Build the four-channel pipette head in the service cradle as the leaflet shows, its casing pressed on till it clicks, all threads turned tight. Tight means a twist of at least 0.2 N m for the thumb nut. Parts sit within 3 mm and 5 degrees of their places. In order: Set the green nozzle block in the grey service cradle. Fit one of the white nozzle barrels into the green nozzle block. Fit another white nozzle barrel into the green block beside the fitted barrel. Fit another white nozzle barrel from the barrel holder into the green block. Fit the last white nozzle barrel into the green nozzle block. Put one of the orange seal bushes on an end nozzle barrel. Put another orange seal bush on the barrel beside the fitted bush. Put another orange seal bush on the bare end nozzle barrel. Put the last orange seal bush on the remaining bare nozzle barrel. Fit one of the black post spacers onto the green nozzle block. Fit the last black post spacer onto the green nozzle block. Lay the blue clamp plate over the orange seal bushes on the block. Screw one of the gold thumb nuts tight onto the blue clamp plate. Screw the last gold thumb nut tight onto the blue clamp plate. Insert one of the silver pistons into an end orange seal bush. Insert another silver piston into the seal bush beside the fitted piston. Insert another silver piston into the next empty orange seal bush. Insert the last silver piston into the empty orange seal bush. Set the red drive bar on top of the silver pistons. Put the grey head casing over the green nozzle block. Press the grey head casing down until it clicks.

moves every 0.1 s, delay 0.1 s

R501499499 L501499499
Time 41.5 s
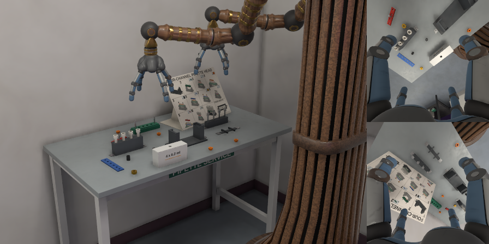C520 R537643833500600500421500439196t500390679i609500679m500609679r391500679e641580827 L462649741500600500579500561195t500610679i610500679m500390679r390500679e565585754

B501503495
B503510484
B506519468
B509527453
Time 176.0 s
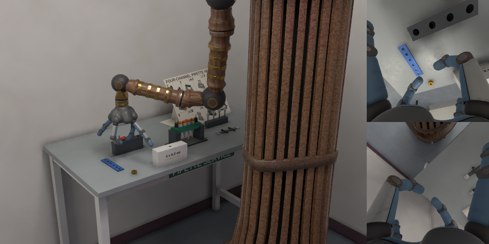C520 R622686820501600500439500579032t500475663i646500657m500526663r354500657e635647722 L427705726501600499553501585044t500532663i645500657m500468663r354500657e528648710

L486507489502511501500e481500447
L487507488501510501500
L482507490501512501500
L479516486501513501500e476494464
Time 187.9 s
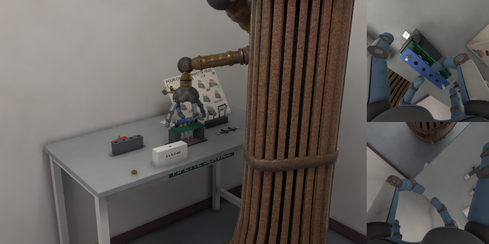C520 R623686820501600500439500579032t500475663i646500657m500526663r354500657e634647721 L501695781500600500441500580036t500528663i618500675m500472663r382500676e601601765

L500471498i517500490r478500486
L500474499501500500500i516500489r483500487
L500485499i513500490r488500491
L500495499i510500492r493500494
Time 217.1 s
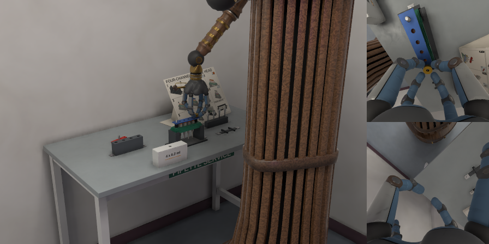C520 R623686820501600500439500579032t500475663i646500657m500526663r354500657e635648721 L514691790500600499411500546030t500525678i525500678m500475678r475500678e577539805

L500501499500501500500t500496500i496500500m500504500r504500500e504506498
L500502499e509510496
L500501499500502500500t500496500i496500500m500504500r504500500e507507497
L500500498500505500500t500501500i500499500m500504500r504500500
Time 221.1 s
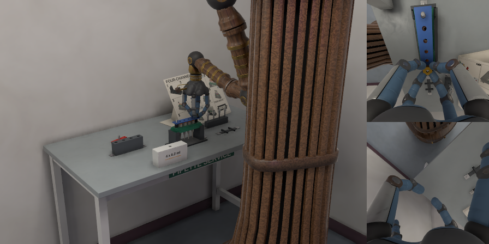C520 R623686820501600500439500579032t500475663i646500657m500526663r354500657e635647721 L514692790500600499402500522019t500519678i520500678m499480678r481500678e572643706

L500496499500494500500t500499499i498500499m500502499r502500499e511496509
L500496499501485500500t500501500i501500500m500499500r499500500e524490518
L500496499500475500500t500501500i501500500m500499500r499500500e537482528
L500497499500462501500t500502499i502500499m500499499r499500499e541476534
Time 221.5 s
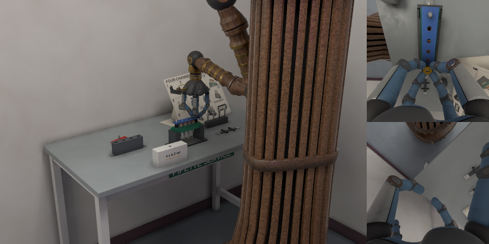C520 R623686820501600500439500579032t500475663i646500657m500526663r354500657e635647722 L514691789501600499400501500023t500521678i522500679m500478679r479499679e582638714

L501498499500451501500t500502499i502500499m500498499r499501499
L501499499500446501500t500502500i502500499r499501499
L500499499499446501500i501500500
L500500499499446501500t500501501i501500501r498500501
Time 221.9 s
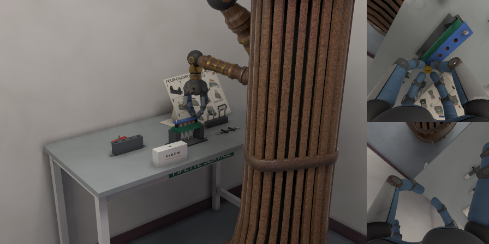C520 R623686820501600500439500579032t500475663i646500657m500526663r354500657e635647722 L514690789501600500429500430027t500523678i524500678m500476678r478500677e598625730

L500500499500447501500t500502501i501500501m500499501r497500501
L500500499500451501500i501500501m500499501
L500499499499456501500m500499501e512474527
L500499499499456501500
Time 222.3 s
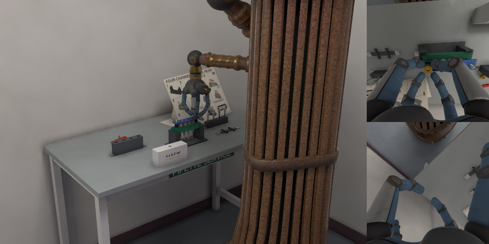C520 R623686821500600500439500579032t500475663i646500657m500526663r354500657e634647721 L514690790501600499495500400030t500525679i525500679m500475679r475500678e607612745

L500500499500451501500
L500500499500447500500
L500499499500446500500
L500499499499446501500
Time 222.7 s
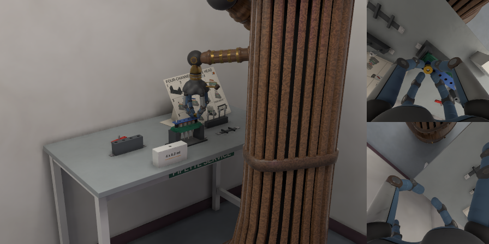C520 R623686820500600500439500579032t500475663i646500657m500526663r354500657e634647721 L514691790501600500567499426030t500525679i525500679m500475679r475500678e610596760

L500499499499446501500
L500499499500446501500e493457538
L500499499500446501500
L500499499500446500500
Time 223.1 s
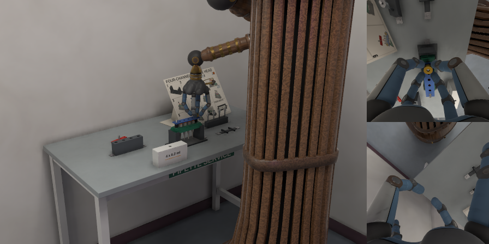C520 R623686820500600500439500579032t500475663i646500657m500526663r354500657e634647721 L514691790500600500600500499030t500525679i525500679m500475679r475500678e607577777

L500499499500446500500
L500499498499446500500
L500499499499446500500
L499499499500446501500
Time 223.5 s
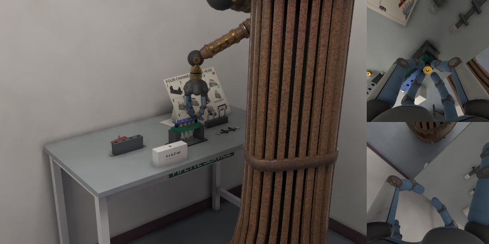C520 R623686820500600500439500579032t500475663i646500657m500526663r354500657e634647721 L514690790501600500569500572030t500525679i525500679m500475679r475500678e599561790

L499499499500446501500e468462527
L500499499499446500500
L500499499499446500500
L499500499500447500500
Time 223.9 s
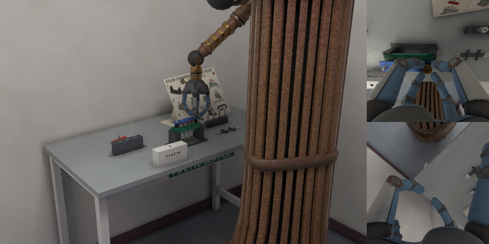C520 R623686820500600500439500579032t500475663i646500657m500526663r354500657e634647721 L514691789500600499494501600030t500525679i525500679m500475679r475500678e584545801

L500500499500450500500e472480513
L500500499499452500500e488493505
L501500499499453500500e498499501
L501500499500454500500e499499501
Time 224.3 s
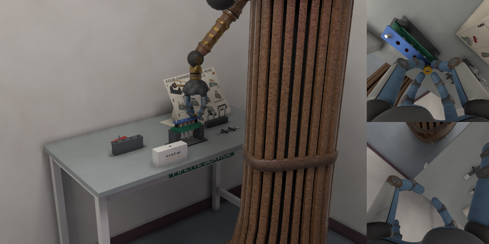C520 R623686820501600500439500579032t500475663i646500657m500526663r354500657e634647721 L514691790500600499428501569030t500525679i525500679m500475679r475500678e577540805

L501500499500469500500e500501500
L500500498500488500500
hold
hold
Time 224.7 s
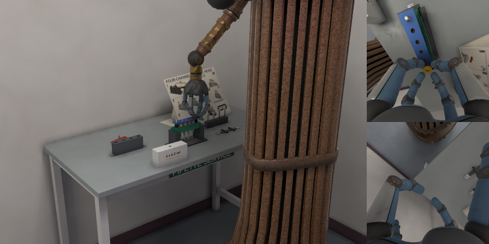C520 R623686820501600500439500579032t500475663i646500657m500526663r354500657e634647721 L514691789500600500411501546030t500525679i525500679m500475679r475500678e578540804

L499500499t500499500i498500500m500502500r501500500e502504499
L500501499500501500500t500496500i495500500m500506500r504500500e506508497
L500501499500503500500i495500500
L500500499500506500500t500496500i495500499m500506499r504500500
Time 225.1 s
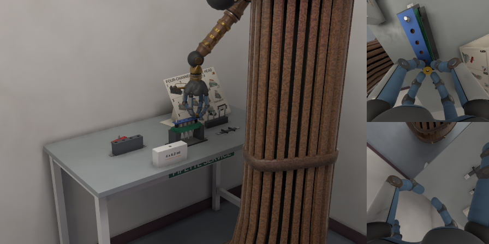C520 R623686820501600500439500579032t500475663i646500657m500526663r354500657e634647721 L514691789500600499412501548024t500522679i522500679m500479680r478500679e580542803

L500500499500514500500t500501500i500500499m500501499r504500500
L500500499500525500500r505500500
L500500499501538500500t500496498i493500497m501507497r504500498
L499499499501549500500t500491496i487501494m501513494r509500494
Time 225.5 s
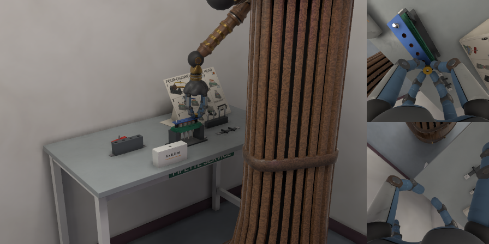C520 R623686820501600500439500579032t500475663i646500657m500526663r354500657e634647721 L514692790501600499436501577023t500522679i522499679m499479679r480500679e588548799

L499499499501554500500t500489495i483501492m501517492r513500492
L499500499501554500500
L499499499501554500500
L500499499500554500500m502515492
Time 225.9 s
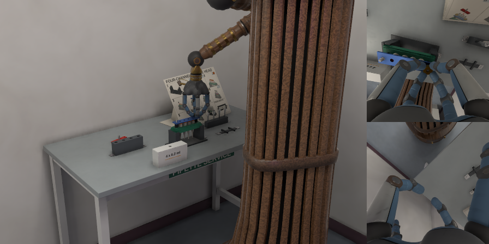C520 R623686820501600500439500579032t500475663i646500657m500526663r354500657e634647721 L514692789500600499512501599019t500520678i520499678m498481679r481501678e601565787

L500499499500554499500
L500499499501554499500r512499493
L499499499501554499500
L499499499501555499500
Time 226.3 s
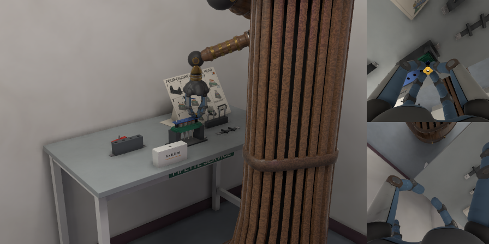C520 R623686820501600500439500579032t500475663i646500657m500526663r354500657e634647721 L514692790500600499581501559019t500520678i519499678m498481679r481501678e609582773

L500499499501555499500
L500499499501554500500
L500499499501554500500
L500499498500554499500
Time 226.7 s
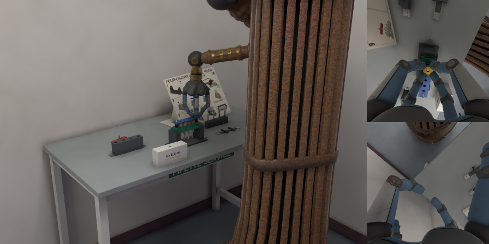C520 R623686820501600500439500579032t500475663i646500657m500526663r354500657e634647721 L514692790499600500598500480019t500520678i519499678m498481679r481501678e610600756

L500499498500554499500
L499499499500554499500i486503493r512498493
L499499499500554499500
L499499499501554499500e475540459
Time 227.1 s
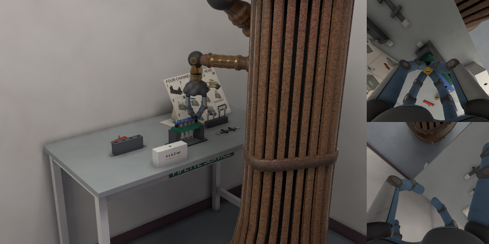C520 R623686820501600500439500579032t500475663i646500657m500526663r354500657e634647721 L514692790500600499552499415019t500520678i519499678m498482679r481501678e604617738

L499499499501554499500
L499499498500554499500
L499499498500554499500
L499499499500554499500
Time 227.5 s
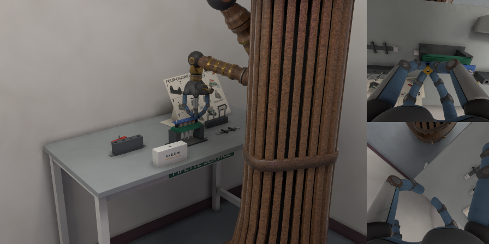C520 R623686820501600500439500579032t500475663i646500657m500526663r354500657e635647721 L514692790500600499473499404019t500520678i519499678m498481679r481501678e591632721

L499499499500554499500
L499499498501554499500t499490495r511498494
L499499498501551499500
L500498499500548499500
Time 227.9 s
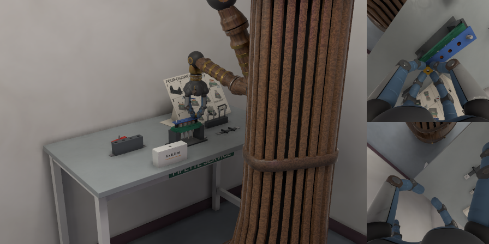C520 R623686820501600500439500579032t500475663i646500657m500526663r354500657e635647722 L514692790500600499412500453019t500520678i520500678m498481679r481500678e576641708

L499498499500547500500e485506493
L499499499501547500500e498501500
L500499499501538500500e500500501
L500498499500519500500
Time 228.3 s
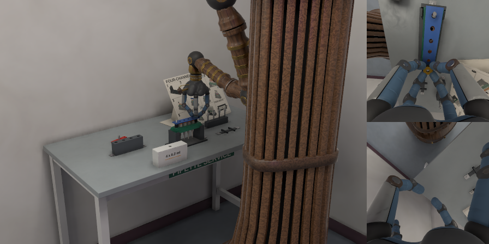C520 R623686820501600500439500579032t500475663i646500657m500526663r354500657e635647722 L514692790500600500402500518019t500520678i520500679m498481679r481500678e572643706

L500498499500505500500
hold
hold
L500497499500498500500t499495497i492501496m501509496r506499497e505498505
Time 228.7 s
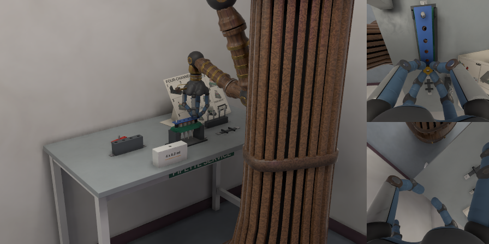C520 R623686820501600500439500579032t500475663i646500657m500526663r354500657e635647722 L514692790500600499402500522019t500520678i520500679m498481679r481500678e572643706

L500496499500494500500t500499500i499500500m500501500r501500500e512495510
L500496499500485500500t500501500i501500500m500499500r499500500e524489518
L500497499500475500500t500501500i501500500m500499500r499500500e537481528
L500498499500462501500t500502499i502500499m500499499r498500499
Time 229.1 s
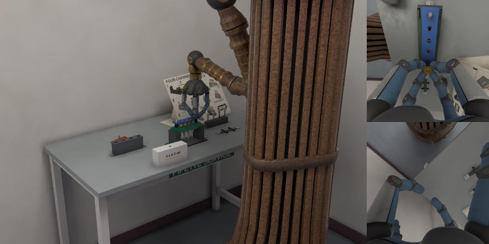C520 R623686820501600500439500579032t500475663i646500657m500526663r354500657e635647721 L514691790501600499400501500023t500521679i521500679m499479680r479500679e582638714

L500499499500451501500t500503499i503500499m500498499r498501499
L501499499500447501500i503500499r497501499e537470538
L500499499500446501500m500497499r498500500
L500499499499446501500t500501501m500497500r499500501
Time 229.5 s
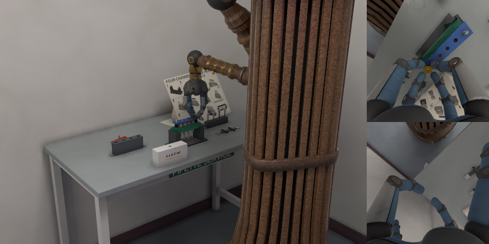C520 R623686820501600500439500579032t500475663i646500657m500526663r354500657e635647721 L514690790501600500429500430028t500524678i524500678m499477679r476500677e598625730

L501500499499447501500i501500501m501498500r499500501
L501500499500451501500r499500501
L500499499500456501500e512475526
L500499498499456501500
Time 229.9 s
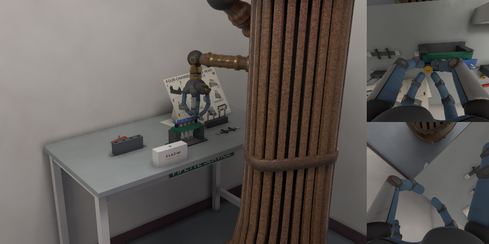C520 R623686821500600500439500579032t500475663i646500657m500526663r354500657e634647721 L514690790501600500495500400030t500525679i526500679m500475679r475500679e607612745

L500500499499451501500
L500500500500447500500
L500499499500446500500
L500499499500446501500
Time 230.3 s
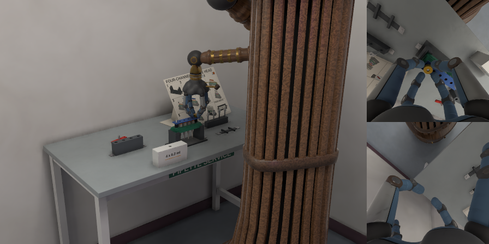C520 R623686820500600500439500579032t500475663i646500657m500526663r354500657e634647721 L514691790501600500567499426030t500525679i525500679m500475679r475500679e610596761

L500499499499446501500
L500499498499446500500e493457538
L500499499500446501500
L499500499500446501500
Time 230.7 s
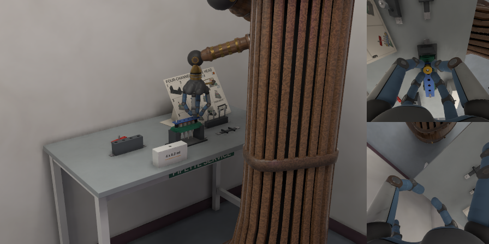C520 R623686820500600500439500579032t500475663i646500657m500526663r354500657e634647721 L514691790500600500600500498030t500525679i525500679m500475679r475500679e607577776

L499499499500446500500
L500499499499446500500
L500499499499446500500e474459532
L500499499500446501500
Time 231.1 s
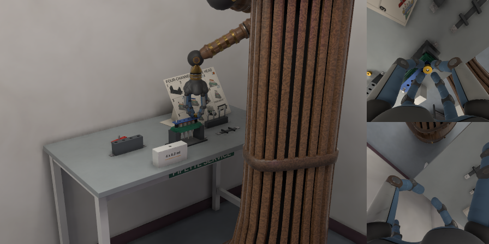C520 R623686820500600500439500579032t500475663i646500657m500526663r354500657e634647721 L514691790501600500569500572030t500525679i525500679m500475679r475500679e598560790

L499499498500445501500
L500499499499446500500
L500499499499446500500
L500499499500447500500
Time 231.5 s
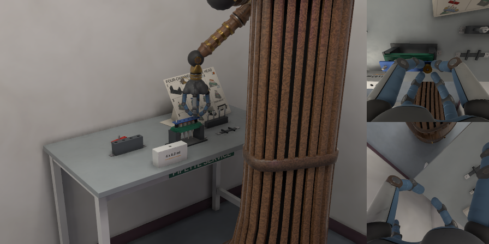C520 R623686820500600500439500579032t500475663i646500657m500526663r354500657e634647721 L514691789500600499494501600030t500525679i525500679m500475679r475500679e584545801

L500499499500450500500e472479513
L500499499499452500500e485491506
L500499499499453500500e497496502
L501500498500455500500e499499501
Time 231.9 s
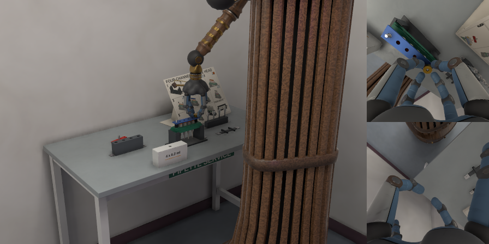C520 R623686820501600500439500579032t500475663i646500657m500526663r354500657e634648721 L514691789500600499428501569030t500525679i525500679m500475679r475500679e577539805

L501500499500469501500e502502499
L500503499500488500500e507509497
L500502499500498500500
hold
